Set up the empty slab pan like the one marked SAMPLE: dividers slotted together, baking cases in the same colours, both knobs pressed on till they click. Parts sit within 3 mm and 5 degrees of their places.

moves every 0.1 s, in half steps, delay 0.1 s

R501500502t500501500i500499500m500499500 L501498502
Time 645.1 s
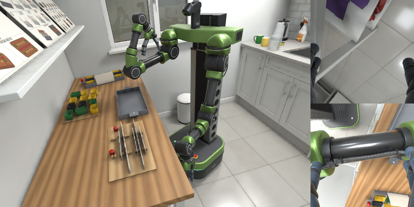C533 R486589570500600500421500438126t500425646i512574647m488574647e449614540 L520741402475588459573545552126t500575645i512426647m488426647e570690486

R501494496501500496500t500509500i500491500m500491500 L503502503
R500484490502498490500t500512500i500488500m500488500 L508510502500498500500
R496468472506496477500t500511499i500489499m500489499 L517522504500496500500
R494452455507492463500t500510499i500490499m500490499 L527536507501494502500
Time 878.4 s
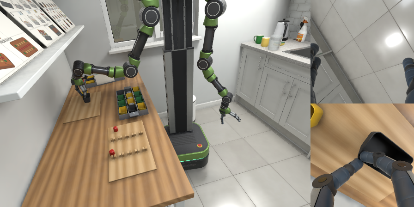C533 R350648536498600502586502449011t500493645i512505644m488537647e444613548 L642751546544587476425550543126t500575645i512426647m488426647e587624577

R661476568502500499500
R661476568504498499500
R661476568
R661476568
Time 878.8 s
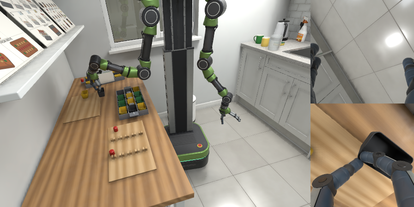C533 R376644547498600503586504450011t500493645i512505644m488537647e467622554 L642751546544586475425550543126t500575645i512426647m488426647e587624577

R659480565504500499500
R657482565
R649492563
R640500559502500499500
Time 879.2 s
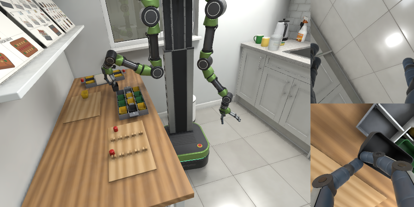C533 R402641557497600505586505450011t500493645i512505644m488537647e491625561 L642752546544586475425550543126t500575645i512426647m488426647e587624577

R614516548
R580526534502500499500
R547528520
R520520509
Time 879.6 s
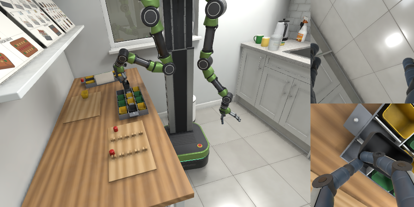C533 R420643565498600506586505450011t500493645i512505644m488537647e514622564 L642752546544587475425550543126t500575645i512426647m488426647e587624577

hold
hold
hold
hold
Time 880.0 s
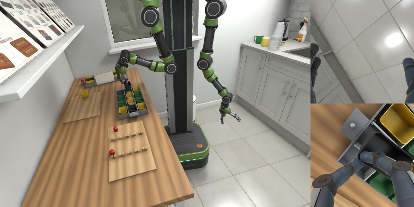C533 R422645565498600506586505450011t500493645i512505644m488537647e518621564 L642752546544587475425550543126t500575645i512426647m488426647e587624577

hold
hold
R498502500
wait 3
R500504502
R498520501502502500500
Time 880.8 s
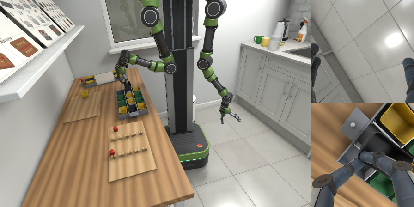C533 R421645565498600506586505450011t500493645i512505644m488537647e518621564 L642752546544587475425550543126t500575645i512426647m488426647e587624577

R498540501502504499500
R498560501
R500570502
R500564502500502500500
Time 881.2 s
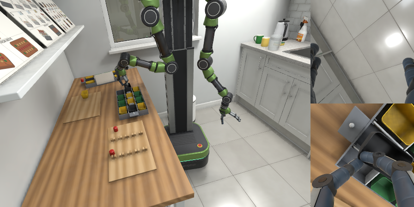C533 R421652565499600507586505449011t500493645i512505644m488537647e519620565 L642752546544587475425550543126t500575645i512426647m488426647e587624577

R502550500
R502530500
hold
hold
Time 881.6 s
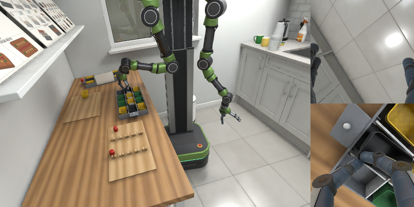C533 R421660565499600507585505448011t500493645i512505644m488537647e521620565 L642752546544587475425550543126t500575645i512426647m488426647e587624577

hold
Rt500498500i500502500
hold
hold
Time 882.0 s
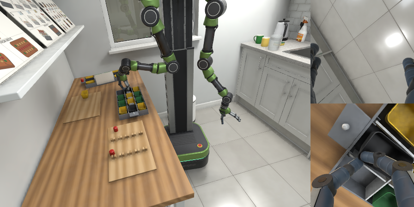C533 R421660565499600507585505448012t500492645i512507644m488537647e521619565 L642752546544587475425550543126t500575645i512426647m488426647e587624577

Rt500498500i500502500
Ri500502500
Ri500503501
Rt500497500i500503501
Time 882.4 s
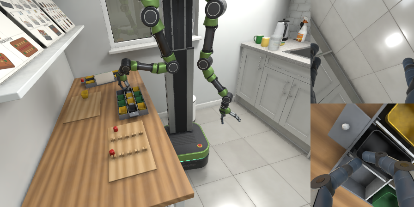C533 R421660565499600507585505448015t500490645i512509644m488537647e521619565 L642752546544587475425550543126t500575645i512426647m488426647e587624577

Ri500503501
hold
Ri500502501
Rt500499501
Rt500498501
Ri500501501
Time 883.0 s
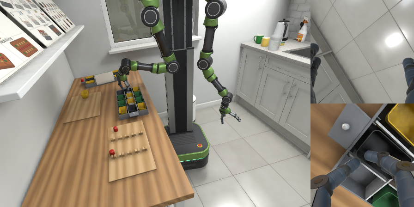C533 R421660565499600507585505448020t500487645i512512646m488537647e521619565 L642752546544587475425550543126t500575645i512426647m488426647e587624577

Rt500498500
R498490501t500498500
R498472501
R475452502t500501500
